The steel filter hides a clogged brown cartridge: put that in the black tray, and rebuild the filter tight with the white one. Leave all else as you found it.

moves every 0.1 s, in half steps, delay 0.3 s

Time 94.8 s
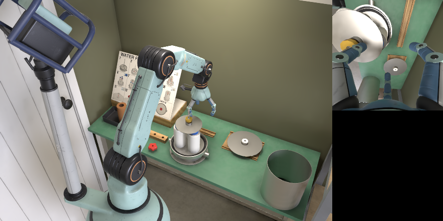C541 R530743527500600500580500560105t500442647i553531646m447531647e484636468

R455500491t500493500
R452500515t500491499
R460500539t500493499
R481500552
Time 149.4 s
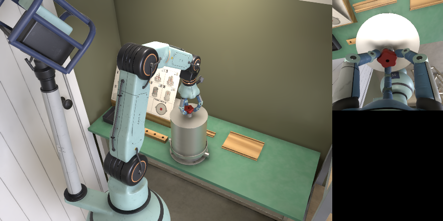C541 R514727513500600500524500403039t500472646i524513646m477515646e471623451

R502498501500516500500
hold
Ri458481469m535470469
Rt500526488i466484480m530479480
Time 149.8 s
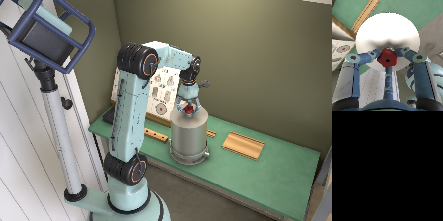C541 R514727513500600500479500402039t500472646i525512646m478516646e471623451

R502496501t500509497i487494495m511491495
R502494501t500499500i501500500m500501500
Rt500497500i502501500m498501500
R503492500t500495500i504501500m496502500
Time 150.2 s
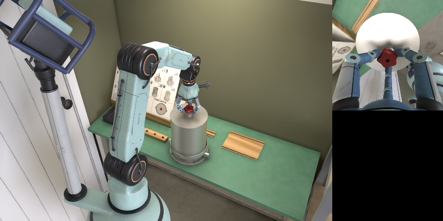C541 R514727513500600500476500403039t500472646i525512646m478516646e471623451

R500478500t500482500i514509500m484507500
R500460500t500478501i519513500m475511499
R498440496i515511500m482508499
R493430486m491503500
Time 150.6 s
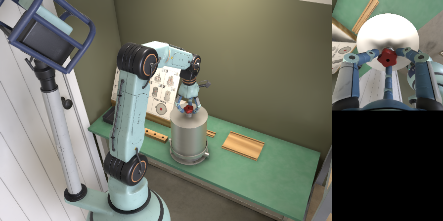C541 R514726513500600500475500403047t500469646i528514646m475518647e470623451

R478436467m499500500
R463450444
R452466426
R448478418
